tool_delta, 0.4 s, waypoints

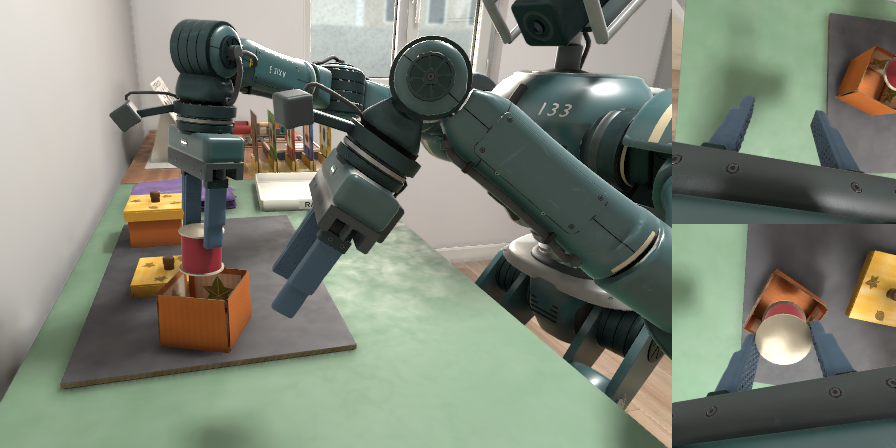R -158 211 552, -7 100 -6, -61 1 79, 53. L -37 196 391, -54 84 -5, -11 -1 99, 60. Base. Camera 1160, 1 34 94, 100 -3 0

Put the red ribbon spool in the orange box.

R497499537499498500498 L500500500
